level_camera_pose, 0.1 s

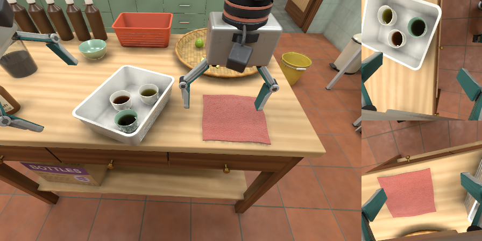R 91 282 279, 0 100 0, -100 0 4, 144. L -255 248 280, 23 93 28, -23 33 -92, 144. Camera 1244, 0 77 64, 100 0 0
R523570320500600500400500504144 L436562320523593528477533408144

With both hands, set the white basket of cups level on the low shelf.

R523571320500600500400500504144 L435563324526589536517533407144
